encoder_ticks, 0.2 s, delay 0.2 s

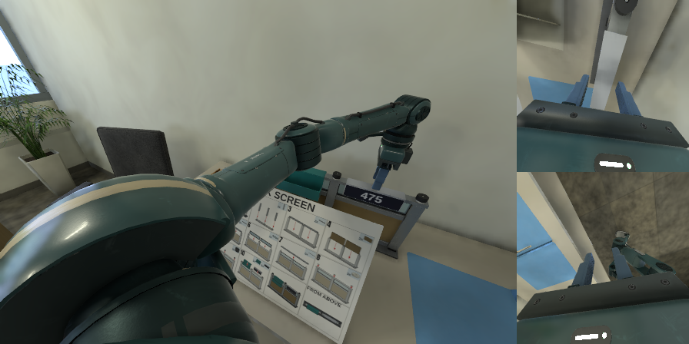R joints 106 95 -85 133 -76 107 114, 276 -371 290, 0 0 -100, -96 -28 0, 34. L joints 90 19 -73 39 77 -101 133, 634 238 252, -1 1 -100, 91 42 -1, 50. Torso joints 414. Base. Head 55 33. Camera 81 73 581, 48 68 -55, 82 -57 0
3253,3124,1086,3558,1180,3261,3343,34,3068,2264,1213,2488,2920,900,3562,50,414,0,0,2048,2673,2427

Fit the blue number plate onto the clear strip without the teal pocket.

3253,3125,1087,3558,1181,3261,3343,34,3088,2425,1208,2845,2948,848,3632,50,413,0,0,2048,2674,2427
